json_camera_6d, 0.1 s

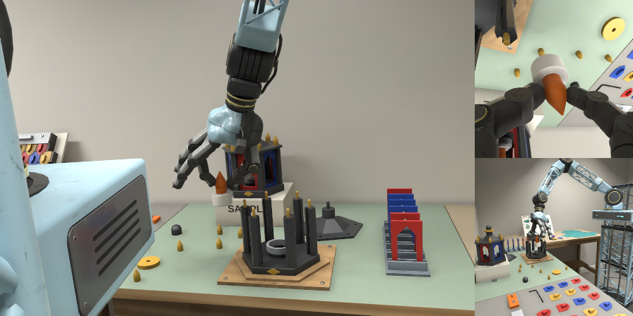R -32 46 990, -21 85 49, -98 -15 -16, 20, tips 0 -21 175, 30 95 176, 0 22 177, -30 95 176. Camera 423, -8 -98 -20
{"arm": {"position": [-0.032, 0.046, 0.990], "rotation": [0.064, 0.513, -0.856, -0.976, -0.146, -0.160], "gripper": 0.020, "thumb": [0.000, -0.021, 0.175], "index": [0.030, 0.095, 0.176], "middle": [0.000, 0.022, 0.177], "ring": [-0.030, 0.095, 0.176]}}

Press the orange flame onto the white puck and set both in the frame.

{"arm": {"position": [0.001, 0.022, 0.981], "rotation": [-0.089, 0.526, -0.846, -0.985, -0.172, -0.003], "gripper": 0.004, "thumb": [0.000, -0.005, 0.169], "index": [0.030, 0.094, 0.176], "middle": [0.000, -0.002, 0.168], "ring": [-0.030, 0.095, 0.175]}}
